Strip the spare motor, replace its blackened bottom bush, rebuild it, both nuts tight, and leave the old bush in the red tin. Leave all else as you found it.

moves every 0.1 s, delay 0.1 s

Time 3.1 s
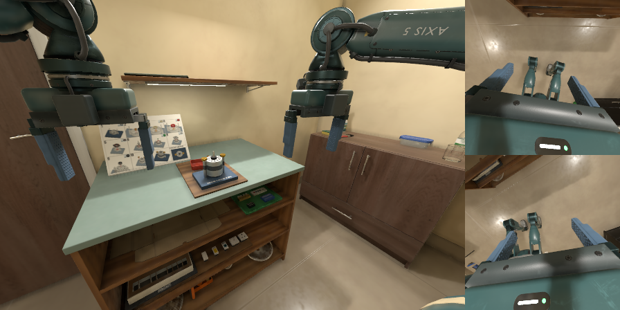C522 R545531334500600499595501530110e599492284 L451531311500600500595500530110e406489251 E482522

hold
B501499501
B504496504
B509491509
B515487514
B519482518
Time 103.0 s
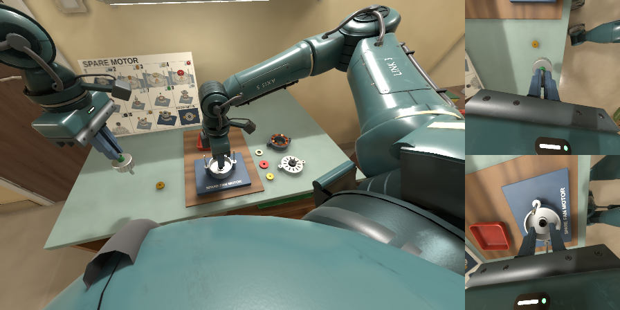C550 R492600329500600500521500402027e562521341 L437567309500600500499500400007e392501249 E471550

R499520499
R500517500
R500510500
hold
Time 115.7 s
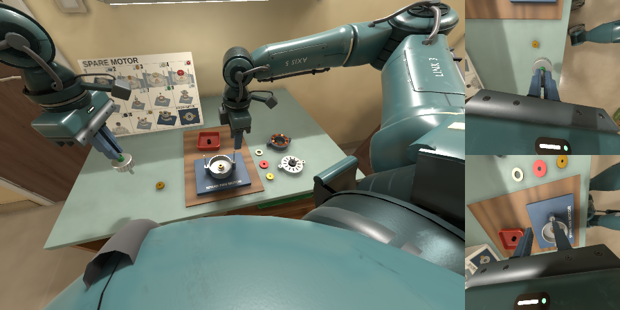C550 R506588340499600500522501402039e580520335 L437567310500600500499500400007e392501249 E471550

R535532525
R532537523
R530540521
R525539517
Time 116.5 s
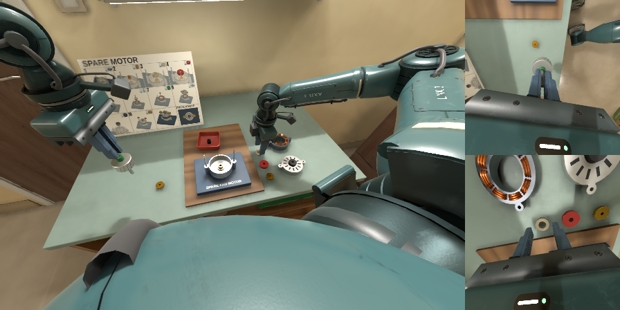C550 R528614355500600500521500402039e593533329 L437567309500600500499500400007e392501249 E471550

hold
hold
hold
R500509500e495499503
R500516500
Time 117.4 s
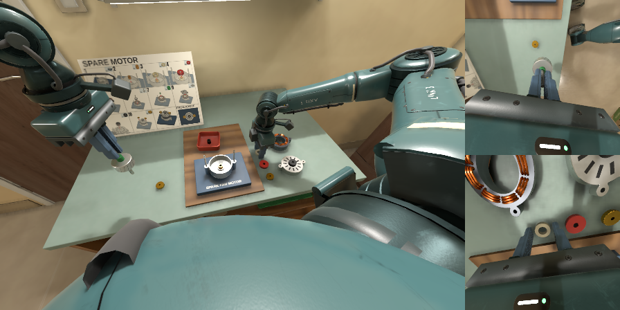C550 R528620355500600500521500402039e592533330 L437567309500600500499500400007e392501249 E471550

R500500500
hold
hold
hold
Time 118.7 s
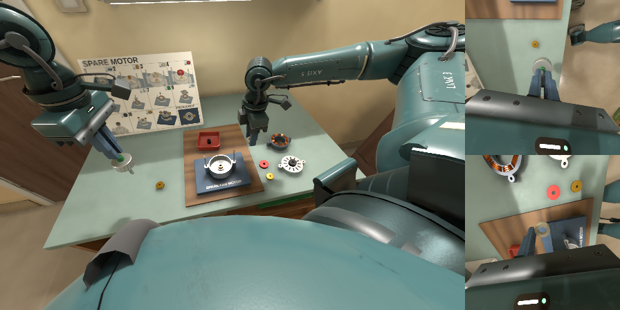C550 R515592346500600500522500402029e589525331 L437567309500600500499500400007e392501249 E471550

R456483468
R455494468
R462506474
R472517480e467499509
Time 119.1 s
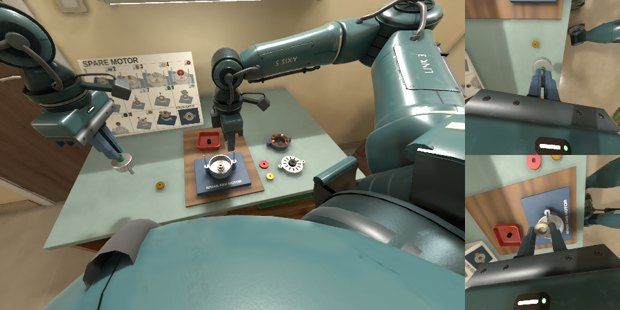C550 R497587333501600500522500402029e573518337 L437567310500600500499500400007e392501249 E471550

R485530490
R494538496500500501500
R499535500
R500524500
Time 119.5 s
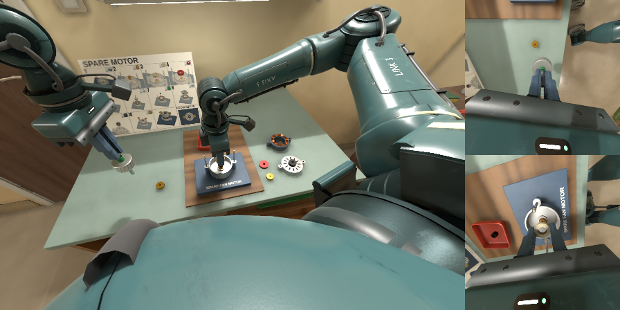C550 R492600329501600500521500402029e562521341 L437567309500600500499500400007e392501249 E471550

R500512500
hold
hold
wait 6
R500502500
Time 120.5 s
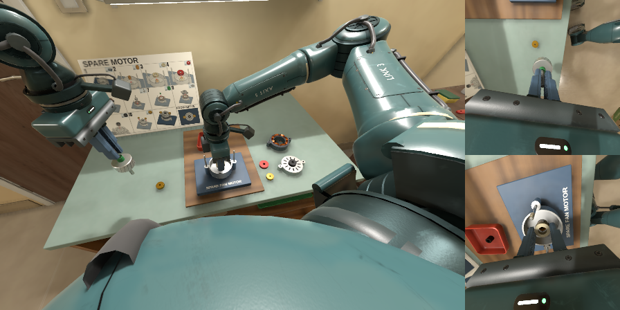C550 R492604329500600500521500402029e561525341 L437567309500600500499500400007e392501249 E471550

R500504500
R501505500
R500505500
R500505500
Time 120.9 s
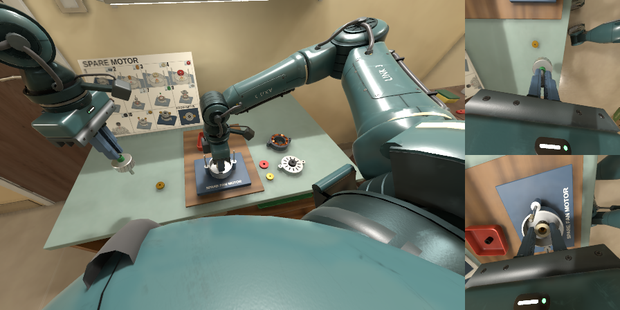C550 R492606329500600500521500402029e561525341 L437567309500600500499500400007e392501249 E471550

R500505500
R500505500
R500505500
hold
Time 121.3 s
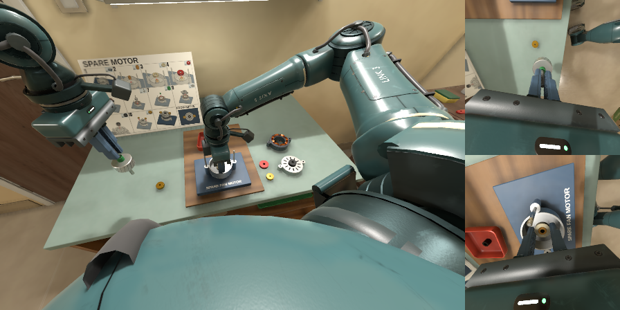C550 R492608329500600500521500402029e561526342 L437567310500600500499500400007e392501249 E471550

R500500500
hold
hold
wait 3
R500500500500500500510
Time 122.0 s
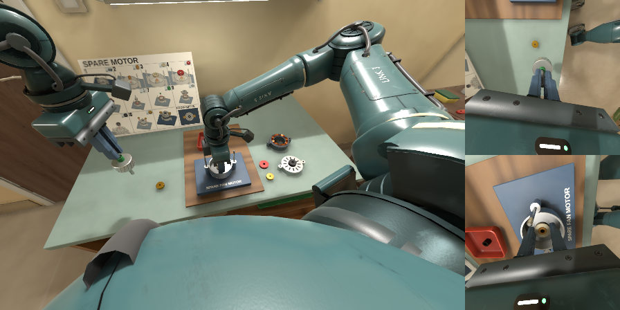C550 R492608329500600500521500402029e561526342 L437567309500600500499500400007e392501249 E471550

hold
hold
hold
R500493500
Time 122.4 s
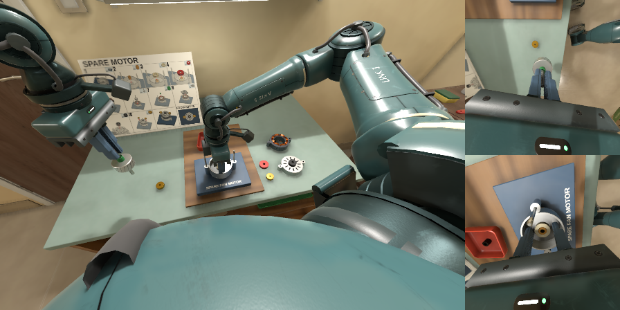C550 R492608329500600500521500402039e561526342 L437567309500600500499500400007e392501249 E471550

R500480500
R500467500
R501458500
R506459501
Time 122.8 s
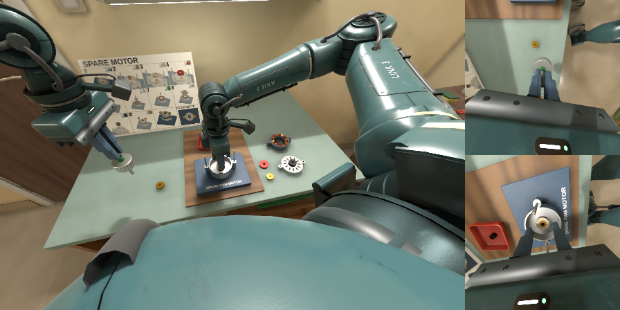C550 R492600329500600500521500402039e562523341 L437567309500600500499500400007e392501249 E471550

R516469504
R528483508500500500503
R540494512e543502486
R547504513
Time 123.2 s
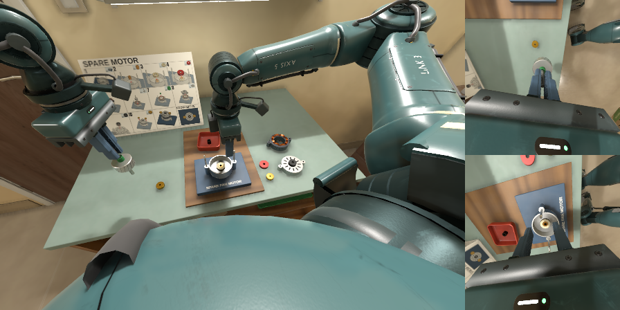C550 R500587332500600500522500402042e572519338 L437567309500600500499500400007e392501249 E471550

R548514513
R545524512
R539533511
R534539509
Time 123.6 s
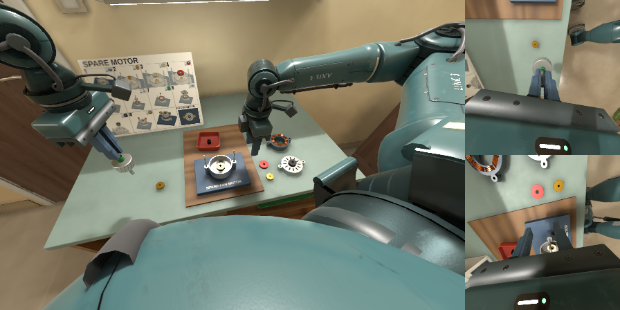C550 R519594337499600500522500402042e591525330 L437567309500600500499500400007e392501249 E471550

R531541509500500499500
R525539507
R515534504
R506524502
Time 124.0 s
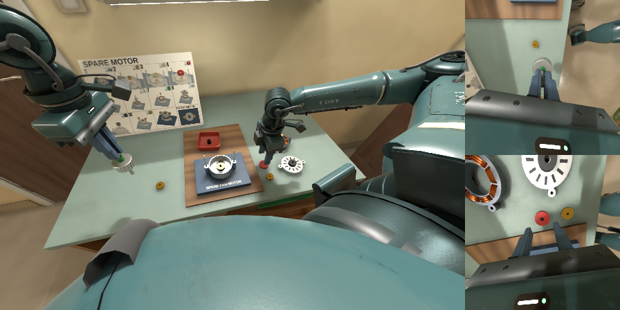C550 R531610340500600500522500402042e600533324 L437567309500600500499500400007e392501249 E471550

R502511501e499499501
R500503500
hold
hold
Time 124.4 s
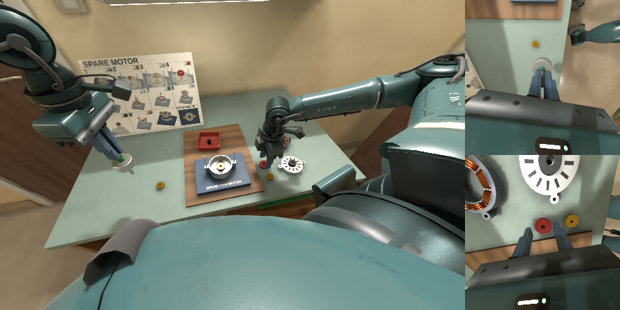C550 R531615341500600500521500402042e600534324 L437567310500600500499500400007e392501249 E471550

hold
R500509499
R499517499
R500514499
hold
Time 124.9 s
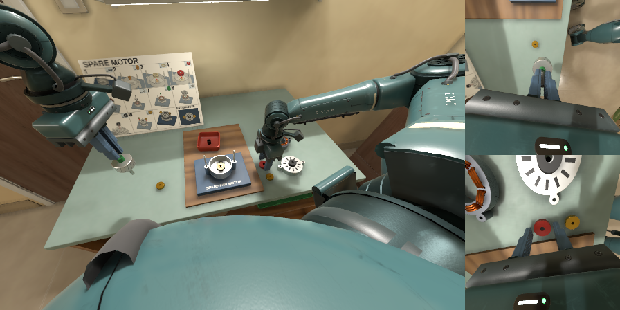C550 R531619340500600500521500402042e599535325 L437568309500600500499500400007e392501249 E471550

hold
R500500500500500500460
R500500500500500500460
R500500500500500500463
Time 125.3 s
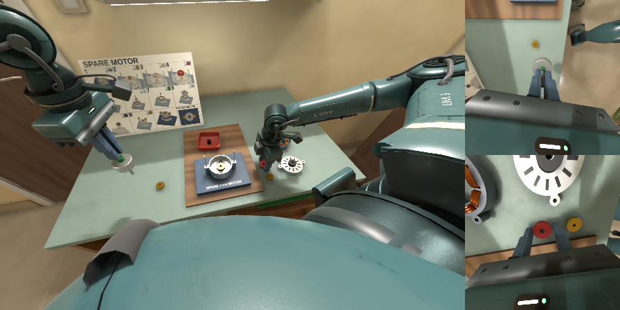C550 R531620340500600500521500402041e598535325 L437568310500600500499500400007e392501249 E471550

hold
hold
hold
R499484500
R497468499
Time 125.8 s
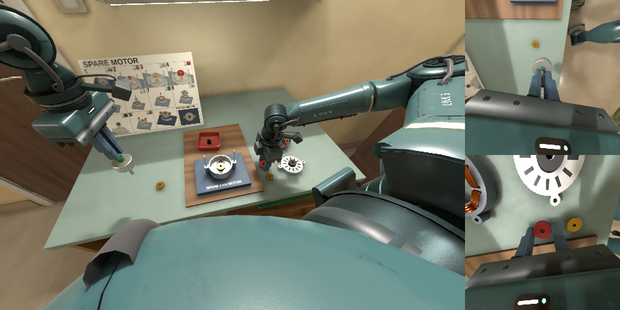C550 R531620340500600500521500402034e598535325 L437568309500600500499500400007e392501249 E471550

R489456497
R480453494
R471454492e482479513
R465457490
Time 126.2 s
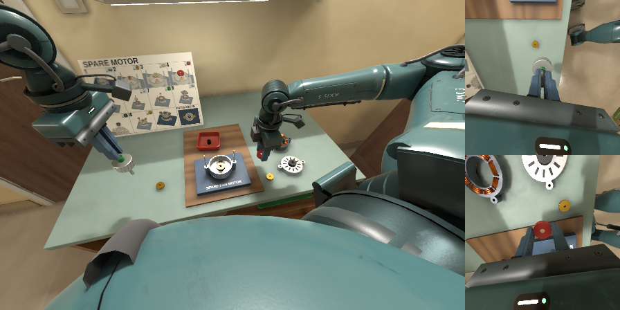C550 R525601339500600500522500402034e599531325 L437568309500600500499500400007e392501249 E471550

R459464488
R454472487
R450484486
R449495486e448484518
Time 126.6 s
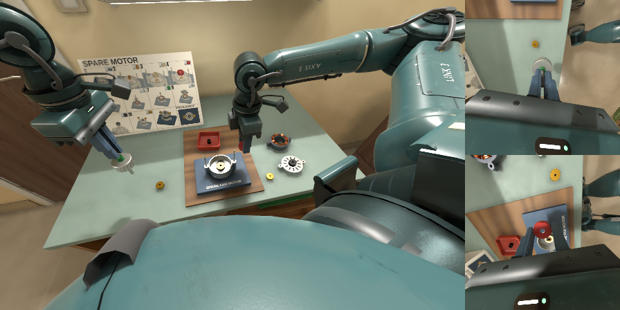C550 R508587334501600500522500402034e584521333 L437567310500600500499500400007e392501249 E471550

R458508488500500501500e456493514
R471519492e467503510
R485532496e481514508
R495539499e491518506
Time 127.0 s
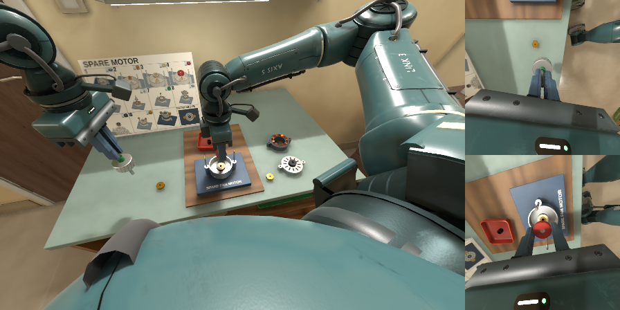C550 R492592329501600500522500402034e565519340 L437567310500600500499500400007e392501249 E471550

R500534500e496516504
R501523500e497509502
R500511500
hold
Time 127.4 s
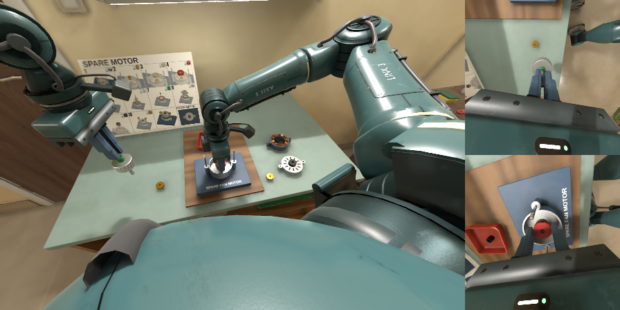C550 R492603329500600500521500402034e562525341 L437567309500600500499500400007e392501249 E471550

hold
R501500500
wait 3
R500500500
hold
R500502500
R500503500
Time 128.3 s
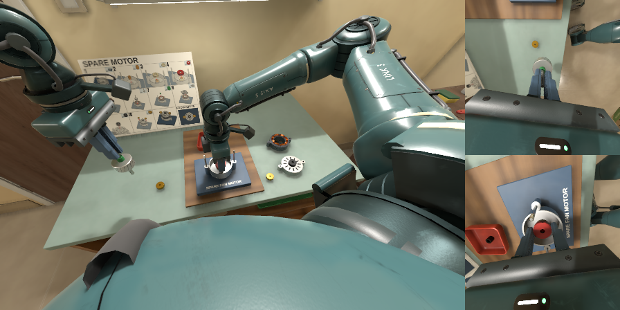C550 R492604329500600500521500402034e562525341 L437567309500600500499500400007e392501249 E471550

R500504500
R500504500
R500504500
R500504500
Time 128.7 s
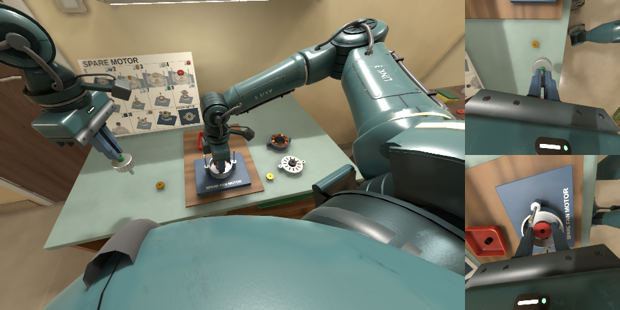C550 R492606329500600500521500402034e561525342 L437567309500600500499500400007e392501249 E471550

R500504500
R499504500
R500500500
hold
hold
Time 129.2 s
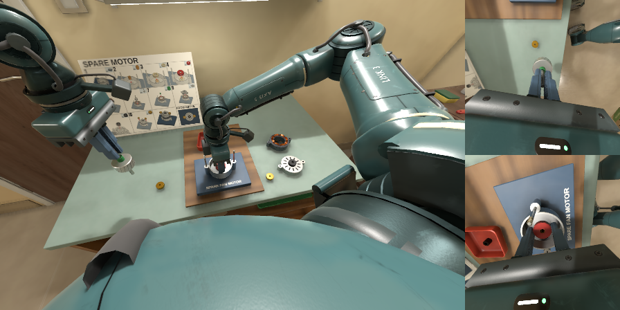C550 R492607329500600500521500402034e561526342 L437567310500600500499500400007e392501249 E471550

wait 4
R499500500
R499500500500500500510
R500500500500500500508
hold
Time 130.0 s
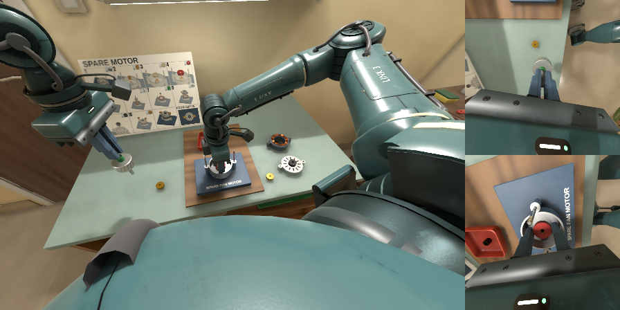C550 R492607329500600500521500402041e561526342 L437567309500600500499500400007e392501249 E471550

R500500500
R500497500
R500484500
R500468500
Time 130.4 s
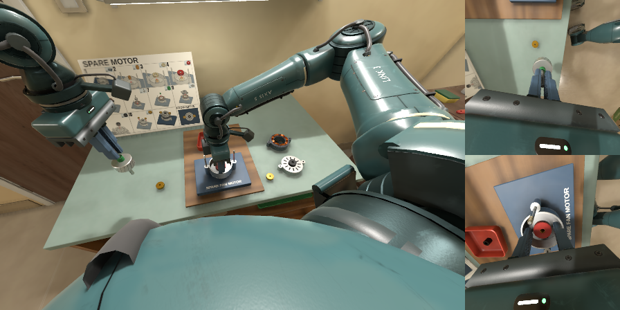C550 R492606329500600500521500402042e561526342 L437567309500600500499500400007e392501249 E471550

R501457500
R505456502
R516468510
R528482519500500500540
